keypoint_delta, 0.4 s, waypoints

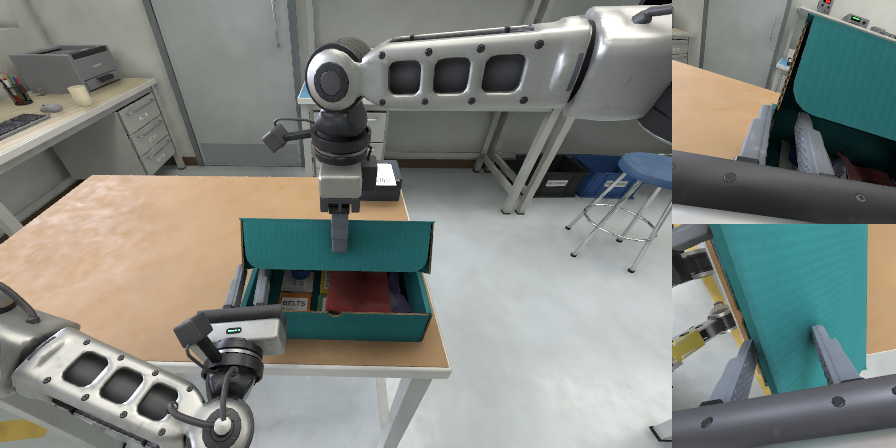R 6 279 321, 0 100 0, 2 0 100, 55. L -129 344 291, -5 -5 100, 100 -7 5, 24. Base. Head 0 40. Camera 474, 0 64 77, 100 0 0

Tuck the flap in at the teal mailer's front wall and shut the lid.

R500500500500500504500500495 L500500499500500499500500499 B500500500 E499500
